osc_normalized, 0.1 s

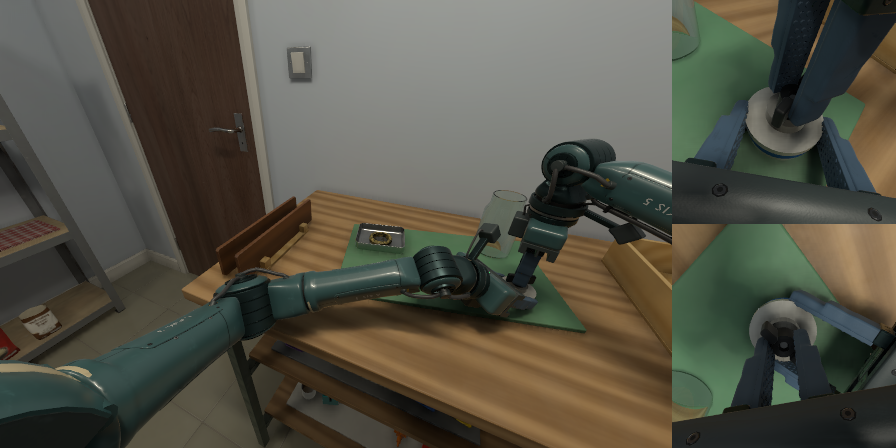R 568 -159 887, 1 0 -100, -95 31 0, 18. L 564 -154 851, 54 -72 -44, -80 -60 0, 57. Base. Camera 114 32 1198, 81 31 -50, 36 -93 0

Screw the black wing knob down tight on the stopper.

[-0.005, -0.002, 0.000, -0.001, 0.006, -0.041, 0.85, 0.000, 0.000, 0.000, 0.000, 0.000, 0.000, 0.16, 0.000, 0.000, 0.000]
